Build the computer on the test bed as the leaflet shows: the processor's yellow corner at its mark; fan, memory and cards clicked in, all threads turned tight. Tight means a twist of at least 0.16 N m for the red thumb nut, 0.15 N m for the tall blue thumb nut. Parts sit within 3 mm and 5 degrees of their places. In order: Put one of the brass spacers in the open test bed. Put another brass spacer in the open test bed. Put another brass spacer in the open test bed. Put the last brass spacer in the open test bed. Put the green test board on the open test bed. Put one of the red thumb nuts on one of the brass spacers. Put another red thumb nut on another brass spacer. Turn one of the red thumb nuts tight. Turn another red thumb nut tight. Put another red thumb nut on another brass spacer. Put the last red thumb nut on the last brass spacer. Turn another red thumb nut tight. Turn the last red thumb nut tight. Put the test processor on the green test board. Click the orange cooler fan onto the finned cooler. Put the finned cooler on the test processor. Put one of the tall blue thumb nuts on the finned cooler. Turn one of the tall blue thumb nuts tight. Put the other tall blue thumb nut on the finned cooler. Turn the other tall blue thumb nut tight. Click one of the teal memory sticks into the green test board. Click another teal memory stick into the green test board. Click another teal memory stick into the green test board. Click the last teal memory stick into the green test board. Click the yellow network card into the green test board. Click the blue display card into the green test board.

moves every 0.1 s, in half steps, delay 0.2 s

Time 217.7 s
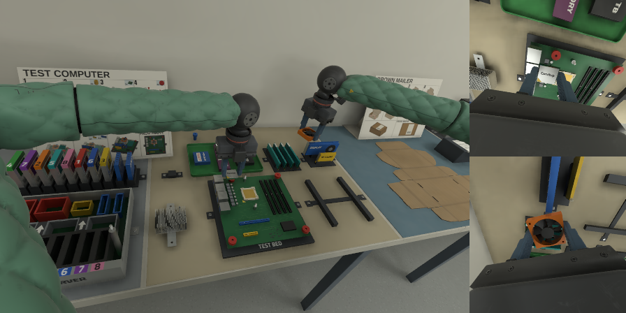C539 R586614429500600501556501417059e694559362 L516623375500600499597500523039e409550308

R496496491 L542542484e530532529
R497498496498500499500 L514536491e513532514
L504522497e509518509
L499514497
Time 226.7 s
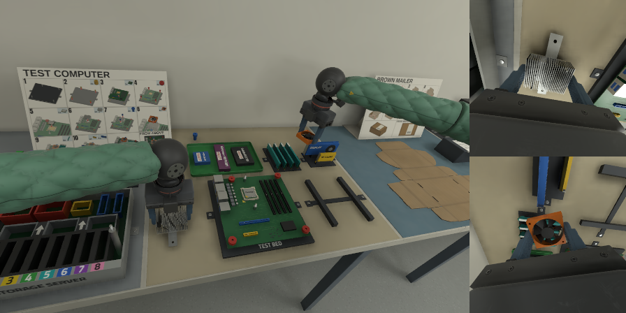C539 R584614426500600500556500417059e694560362 L475637342500600500597500524079e380557262

L565416530e535464575
L589432541e548470601
L607456550e565474621
L618474556e578482630
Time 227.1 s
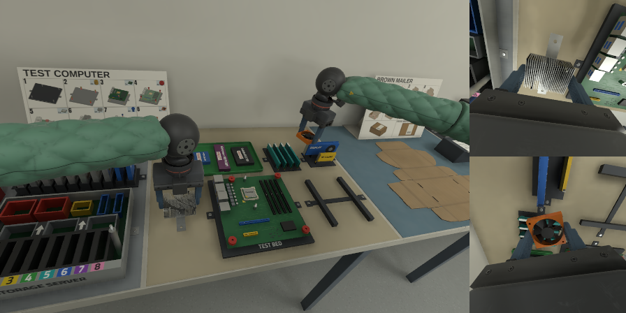C539 R584614425500600500556500417059e694560362 L482622346500600500597500524079e383550269

L620486559e585492629
L618496556e588496619
L615506552e592506612
L610514549e591510601
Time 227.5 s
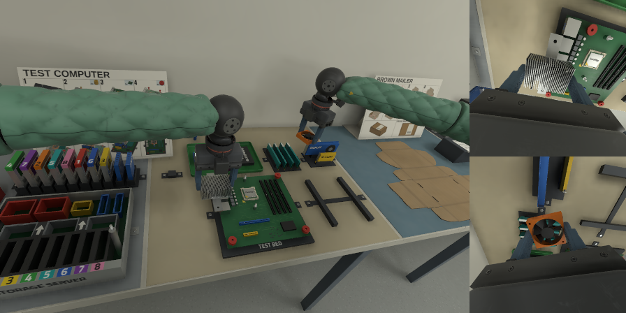C539 R585614426500600500556500417059e694560362 L505616358500600499597500524079e397545293

L585522541e574520578
L559528529e554526556
L526526514e530520529
L508524502
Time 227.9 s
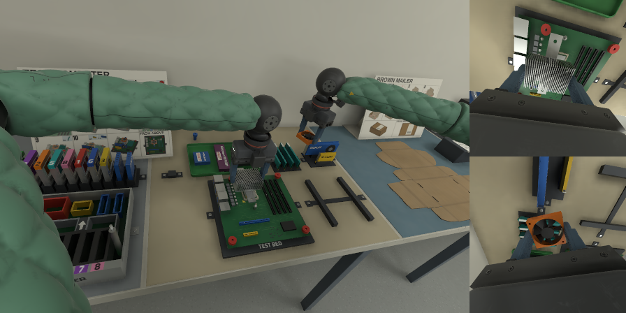C539 R585615426500600500556500417059e694560362 L526620368500600499597500524079e415545313

L499512497
hold
hold
L499498497
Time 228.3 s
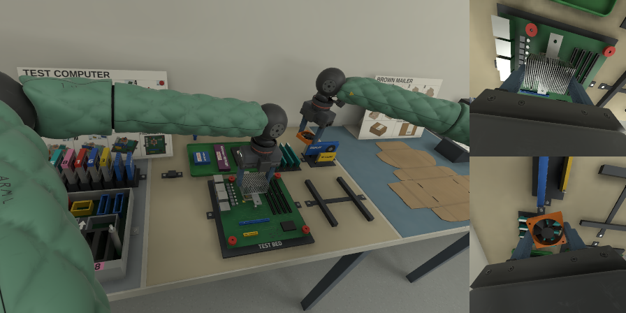C539 R585614426500600500556500417059e694560362 L530625370500600500597500524079e418548317

hold
hold
L496496498
L495496497
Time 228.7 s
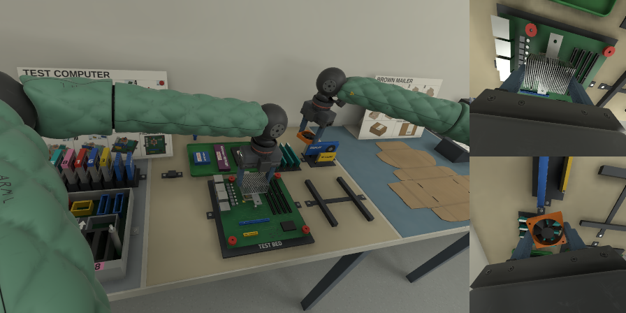C539 R585614426500600500556500417059e694560361 L531625371500600500597500524079e418548317

hold
L497496496
hold
hold
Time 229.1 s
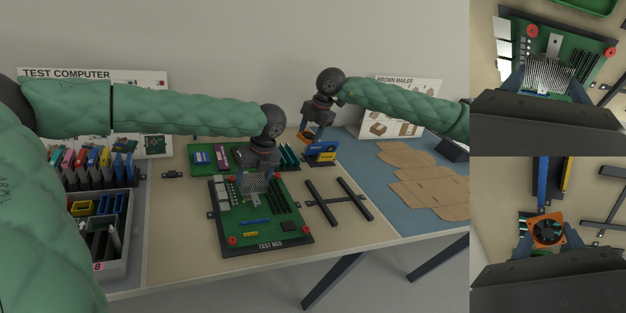C539 R585614426500600500556500417059e694560362 L530625370500600500597500524079e418548317

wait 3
L499498497
L499500497
L499502497
L499504497
L499504497
L499506497
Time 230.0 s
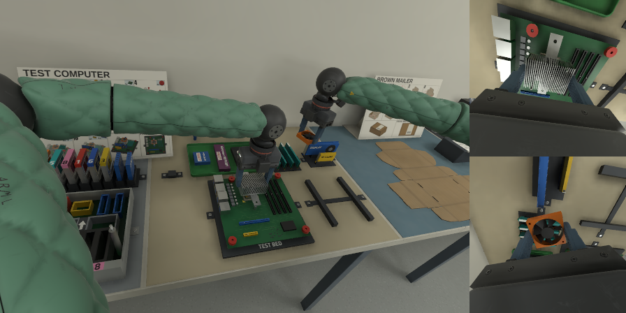C539 R585614426500600500556500417059e694560362 L530626370500600500597500524079e418548317

L498506499
L498508499
L499508497
L499504497
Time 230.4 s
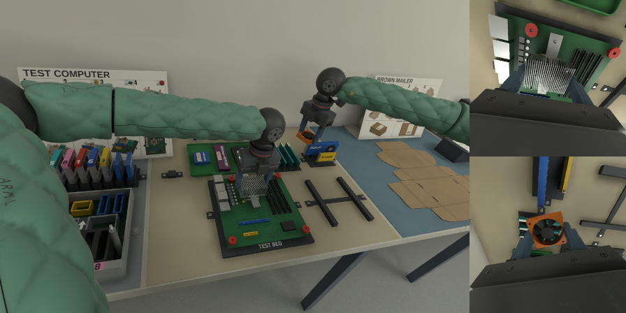C539 R585614426500600500556500417059e694560362 L530628370500600500597500524079e418549317

hold
hold
L499498497500500500511
hold
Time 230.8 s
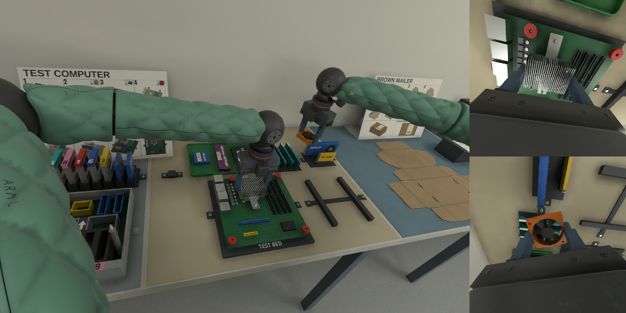C539 R585614426500600500556500417059e694560362 L530629370500600500597500524079e418550317

hold
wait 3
L499496497
L499482497
L498464499
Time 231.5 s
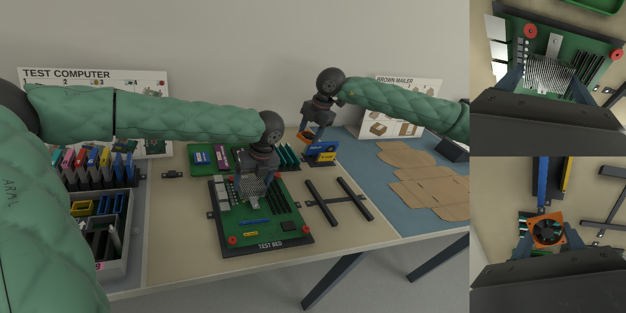C539 R585614426500600500556500417059e694560362 L530630370500600500597500524090e418551317

L487446516500484500500
L470436539500464500500e493472492
L452446565501438498500e495478493
L437466589500418500460e496488495
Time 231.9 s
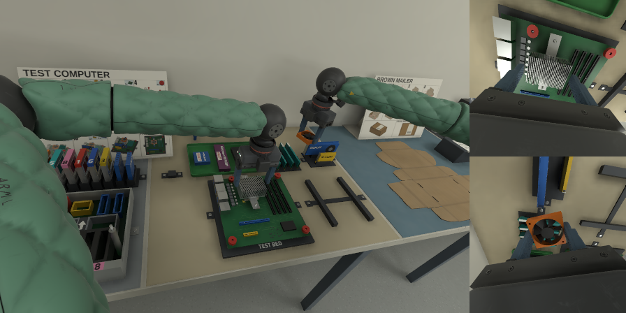C539 R585614426500600500556500417059e694560362 L529623372500600500596500528090e418548317

L426484601500406500460e504504505
L423490606500402500460e509508509
L421492610502398501462e515508515
L421496610502396501500e521510520
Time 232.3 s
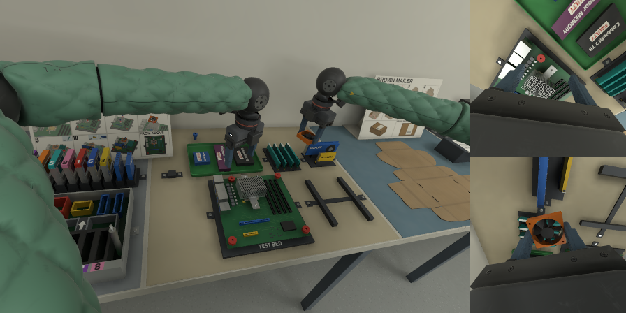C539 R585614426500600500556500417059e694560362 L517616389500600500568500573077e416543315

L421496610502396501500e529506527
L422500608500398500500e535512532
L425506607502400501500e541520538
L423516606502402501500e547528543
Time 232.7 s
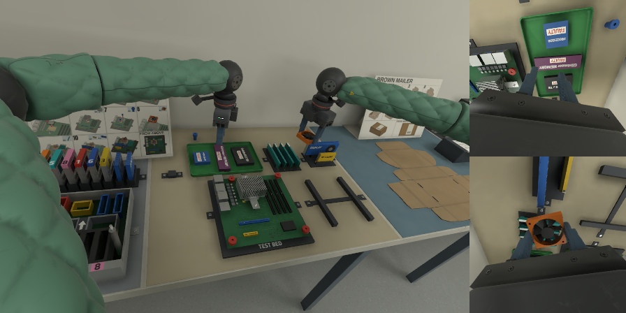C539 R585614426500600500556500417059e694560361 L501615412500600500501500600039e418543316

L430526597502410501500e553528546
L437538584502418501500e554536547
L455548564502438501500e552542543
L469554540502460501500
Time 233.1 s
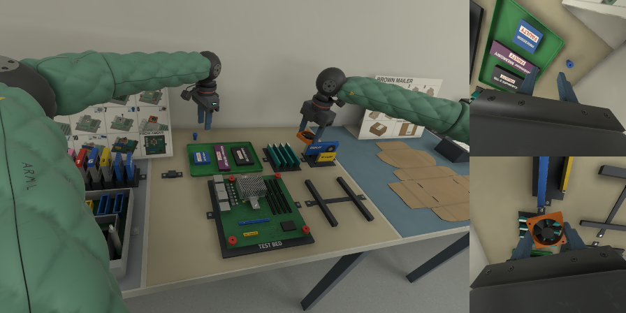C539 R585614426500600500556500417059e694560361 L485619434501600499437501577039e425546322

L485544519502480501500
L494534506
L498518499502498501500
hold
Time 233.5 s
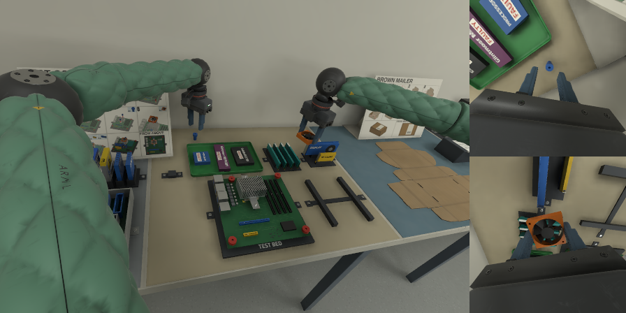C539 R585614426500600500556500417059e694560361 L478629444500600500415500552039e430552327

L499498497
hold
hold
hold
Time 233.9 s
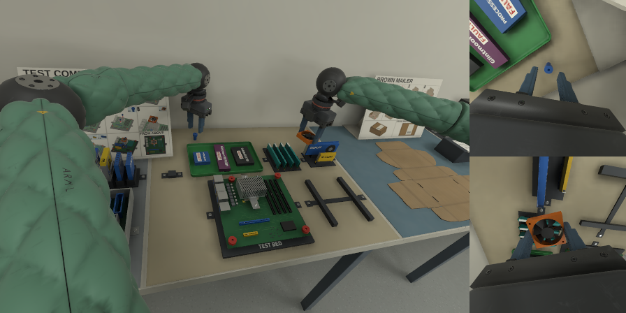C539 R585614426500600500556500417059e694560361 L478632444500600500414500552039e430553327

L497510501
L499522502
L499530502
L498528499
L496520498
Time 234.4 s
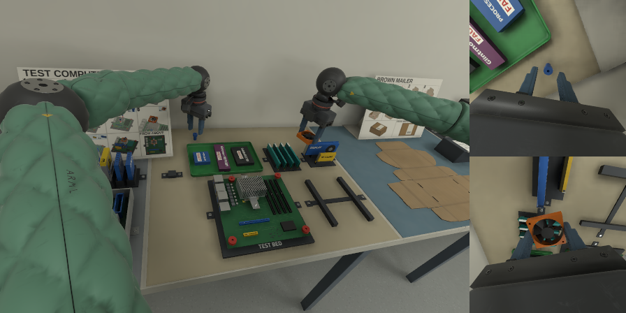C539 R585614426500600500556500417059e694560361 L478635445500600500414500552039e431555328

L497510496e521518516
L499502497e523512517
hold
hold
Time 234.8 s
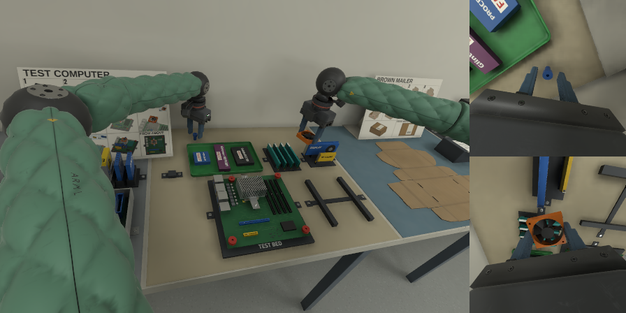C539 R585614426500600500556500417059e694560361 L477639445500600500414500552039e431557328

L498496499500500500475
hold
hold
hold
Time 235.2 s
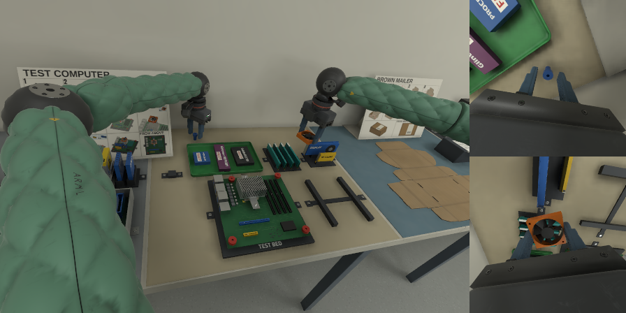C539 R585614426500600500556500417059e694560361 L478639445500600500414500552039e431557328

hold
hold
L497496496500500500495
hold
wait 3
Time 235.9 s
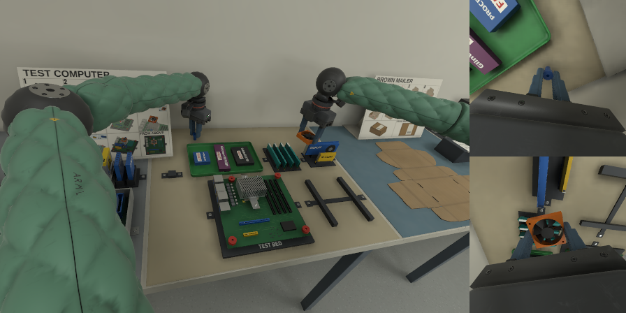C539 R585614426500600500556500417059e694560361 L477639445500600500414500552019e431557328

hold
L501494498
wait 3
L498478495
L499456493501498498500
L505424487501492498500e505476503
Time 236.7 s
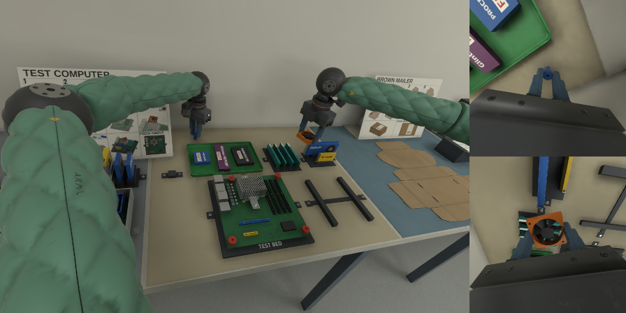C539 R585614426500600500556500417059e694560361 L478639445500600500414500552019e432557328

L513408475500486500500e503462499
L524402459500474500500e495456493
L534414441498462499500e489460487
L544430421498450499500e481464481
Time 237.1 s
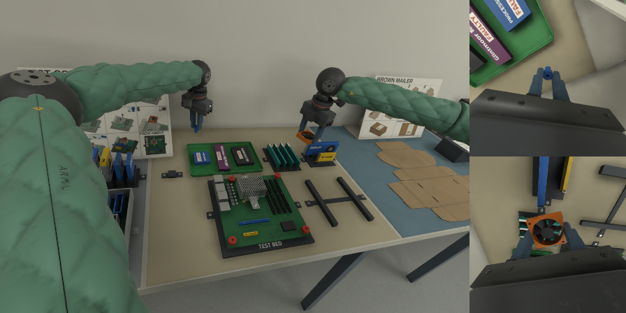C539 R585614426500600500556500417059e694559361 L479626443500600501412500547019e429550326

L556442403498438499500e478462477
L563460391498428499500
L567474386498424499500
L571486384498422499500e486482484
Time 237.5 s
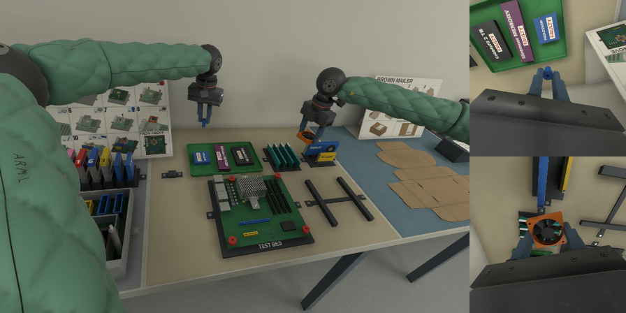C539 R585614426500600500556500417059e694559361 L488611428500600501401500515019e422539319

L570494381498422499500e491478486
L569496383498424499500e498480492
L570500381498422499500e498480492
L571502384498422499500e504482497
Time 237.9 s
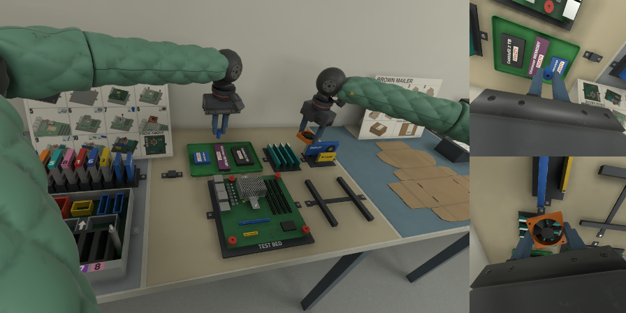C539 R585614426500600500556500417059e694560361 L503608405500600501408500462019e417532313

L569504383498422499500e508484502
L567510386498424499500e512486507
L567520386498426499500e518486512
L561532399498434499500
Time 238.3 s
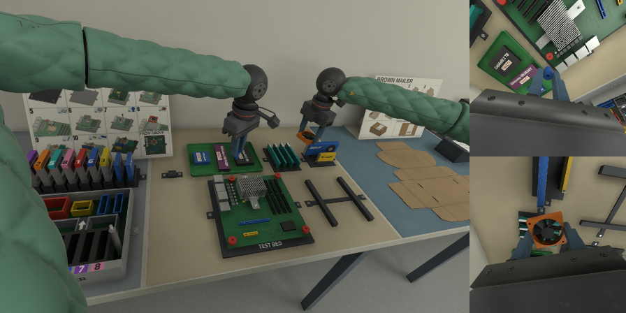C539 R585614426500600500556500417059e694560361 L517608382500600500441500419019e416526310

L552540415498444499500
L536550437500458500500
L521550461500474500500
L510542481501488498500
